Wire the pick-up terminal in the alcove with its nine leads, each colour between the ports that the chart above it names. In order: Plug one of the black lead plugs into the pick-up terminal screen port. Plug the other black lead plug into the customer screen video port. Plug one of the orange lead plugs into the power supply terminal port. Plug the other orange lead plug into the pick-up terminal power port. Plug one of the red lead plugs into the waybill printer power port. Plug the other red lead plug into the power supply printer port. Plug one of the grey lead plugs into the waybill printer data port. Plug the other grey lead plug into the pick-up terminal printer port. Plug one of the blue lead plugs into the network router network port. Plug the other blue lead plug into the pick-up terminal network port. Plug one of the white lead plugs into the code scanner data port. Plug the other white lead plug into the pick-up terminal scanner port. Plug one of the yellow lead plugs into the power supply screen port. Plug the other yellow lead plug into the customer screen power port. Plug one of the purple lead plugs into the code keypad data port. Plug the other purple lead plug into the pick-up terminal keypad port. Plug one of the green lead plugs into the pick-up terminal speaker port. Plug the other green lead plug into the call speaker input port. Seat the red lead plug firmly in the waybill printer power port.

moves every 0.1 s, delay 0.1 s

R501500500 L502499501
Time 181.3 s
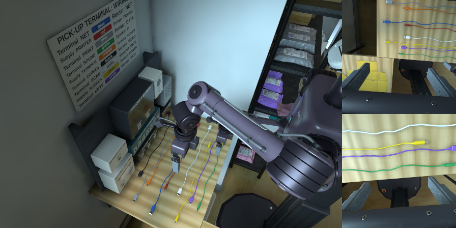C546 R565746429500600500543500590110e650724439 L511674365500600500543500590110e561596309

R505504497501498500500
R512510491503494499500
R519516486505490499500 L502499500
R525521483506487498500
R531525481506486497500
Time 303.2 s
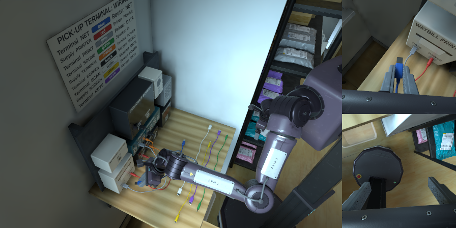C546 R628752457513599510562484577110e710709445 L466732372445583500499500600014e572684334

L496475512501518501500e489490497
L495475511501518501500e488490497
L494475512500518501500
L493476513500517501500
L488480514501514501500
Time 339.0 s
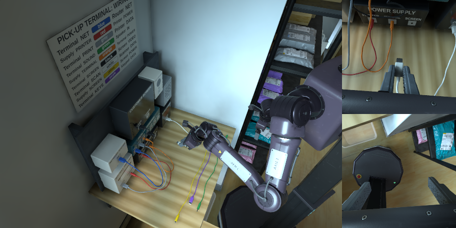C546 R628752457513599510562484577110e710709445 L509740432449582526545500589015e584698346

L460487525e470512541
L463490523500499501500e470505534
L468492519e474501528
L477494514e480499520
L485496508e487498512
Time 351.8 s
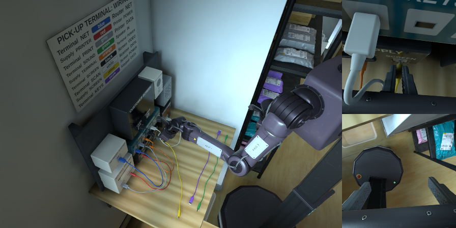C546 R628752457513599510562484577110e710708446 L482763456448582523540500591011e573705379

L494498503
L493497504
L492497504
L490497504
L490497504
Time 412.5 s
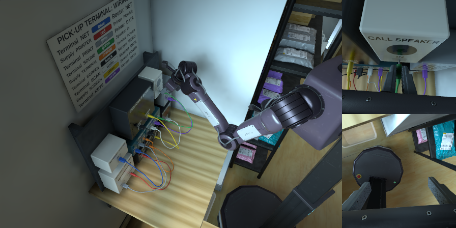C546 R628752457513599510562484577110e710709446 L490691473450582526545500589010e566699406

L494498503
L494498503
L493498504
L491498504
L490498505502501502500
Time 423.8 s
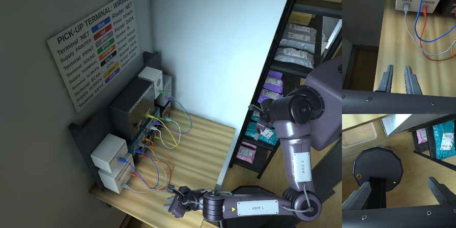C546 R628752457513599510562484577110e710709445 L496745349448581527545499590021e607684328

L501502491
hold
hold
L501499500
hold
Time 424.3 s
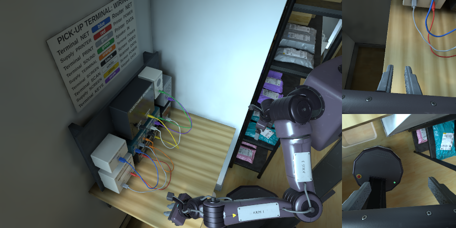C546 R628752457513599510562484577110e710709445 L496746345449582525544500590021e606684327

hold
hold
hold
hold
hold
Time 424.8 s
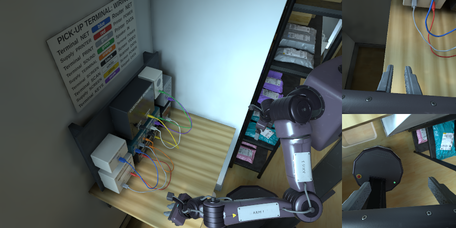C546 R628752457513599510562484577110e710709445 L496746345449582525544500590021e606684327

done
